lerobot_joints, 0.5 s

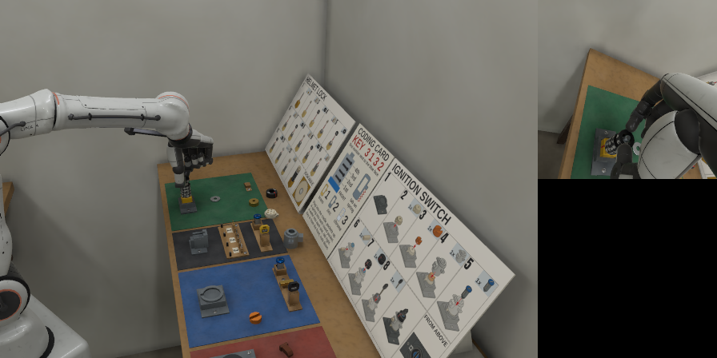R joints 10 3 103 16 59 -74, 613 11 81, -1 0 -100, 84 54 -1, 11, tips 24 42 154, 25 87 157, 9 62 97, -14 58 86, -30 57 78. Torso joints 329. Base. Camera -207 -997 800, 66 57 -49, 64 -76 -1
{"j1.pos": 9.9, "j2.pos": 2.7, "j3.pos": 103.3, "j4.pos": 16.1, "j5.pos": 58.8, "j6.pos": -73.6, "grip.pos": 8, "thumb_x.pos": 24.0, "thumb_y.pos": 42.3, "thumb_z.pos": 154.3, "index_x.pos": 24.9, "index_y.pos": 87.0, "index_z.pos": 156.9, "middle_x.pos": 9.0, "middle_y.pos": 62.4, "middle_z.pos": 96.9, "ring_x.pos": -13.8, "ring_y.pos": 57.8, "ring_z.pos": 86.3, "little_x.pos": -30.0, "little_y.pos": 56.7, "little_z.pos": 78.2, "t1.pos": 329.0, "forward.pos": 0.0, "left.pos": 0.0, "turn_left.pos": 0.0}

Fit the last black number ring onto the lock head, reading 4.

{"j1.pos": 10.0, "j2.pos": 3.1, "j3.pos": 103.1, "j4.pos": 16.3, "j5.pos": 58.6, "j6.pos": -73.8, "grip.pos": 6, "thumb_x.pos": 24.5, "thumb_y.pos": 44.6, "thumb_z.pos": 153.4, "index_x.pos": 24.9, "index_y.pos": 84.3, "index_z.pos": 155.9, "middle_x.pos": 9.0, "middle_y.pos": 62.4, "middle_z.pos": 96.9, "ring_x.pos": -14.0, "ring_y.pos": 58.1, "ring_z.pos": 85.9, "little_x.pos": -29.4, "little_y.pos": 56.6, "little_z.pos": 78.2, "t1.pos": 329.0, "forward.pos": -0.1, "left.pos": 0.1, "turn_left.pos": 0.0}
